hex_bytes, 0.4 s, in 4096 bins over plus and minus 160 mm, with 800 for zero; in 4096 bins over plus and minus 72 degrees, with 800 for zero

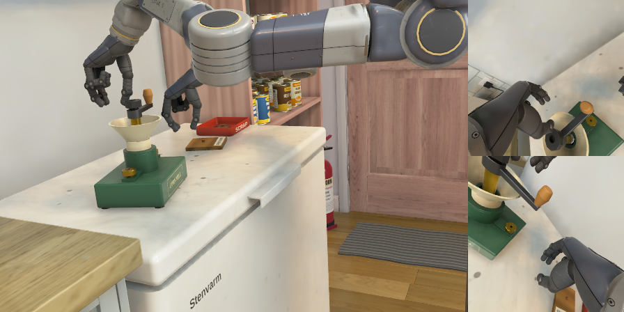R -142 253 1205, 1 100 9, -99 0 14, 27, tips 14 26 124, 23 68 125, 6 68 125, -10 40 66, -21 39 60. L -264 155 1054, 0 100 0, 92 0 -38, 40, tips 11 -23 123, 24 -77 125, 7 -78 125, -10 -40 66, -21 -39 60. Base. Camera 1208, -2 27 96, 100 8 0

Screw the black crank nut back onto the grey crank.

7F67F67FD800800800B7D8008008008008008008008008008008008008008008007A9A0380980080080082382082180B8008008008008008008008008008008008008027FF7FE
